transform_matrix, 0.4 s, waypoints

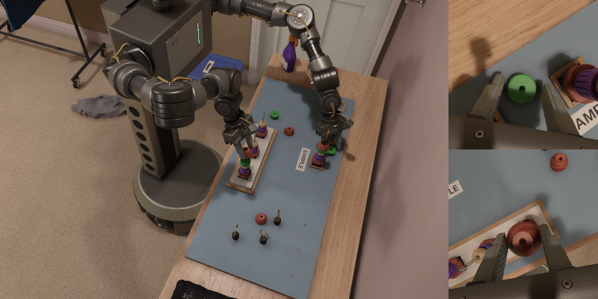R 497 -190 195, 37 -3 -93, -8 -100 0, 40. L 729 92 49, 35 -24 -91, -57 -82 0, 47. Camera 825 -878 1236, -31 51 -81, 86 52 0
right matrix: 0.925 -0.084 0.369 0.497 -0.079 -0.996 -0.030 -0.190 0.371 -0.001 -0.929 0.195; gripper: 0.040
left matrix: 0.743 -0.573 0.345 0.729 -0.521 -0.819 -0.239 0.092 0.420 -0.002 -0.907 0.049; gripper: 0.047

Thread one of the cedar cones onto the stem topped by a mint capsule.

right matrix: 0.925 -0.081 0.371 0.498 -0.077 -0.997 -0.026 -0.190 0.372 -0.004 -0.928 0.176; gripper: 0.035
left matrix: 0.751 -0.563 0.347 0.730 -0.512 -0.827 -0.232 0.093 0.417 -0.003 -0.909 0.039; gripper: 0.048
